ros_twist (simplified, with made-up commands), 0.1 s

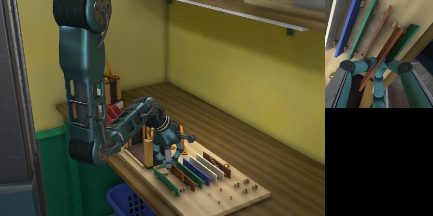R 324 224 80, 7 3 -100, -94 -34 -8, 1, tips 0 -13 152, 6 3 151, -6 3 150. Base. Camera 69 -985 813, 18 90 -39, 98 -19 -1

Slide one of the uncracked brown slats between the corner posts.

twist: {linear: {x: 0.001, y: 0.003, z: 0.223}, angular: {x: 0.00, y: 0.00, z: 0.00}}
gripper: {position: 0.031}
thumb: {thumb_x: 0.000, thumb_y: 0.000, thumb_z: 0.000}
index: {index_x: 0.000, index_y: 0.000, index_z: 0.000}
middle: {middle_x: 0.000, middle_y: 0.000, middle_z: 0.000}
cmd_vel: {linear: {x: 0.000, y: 0.000}, angular: {z: 0.00}}
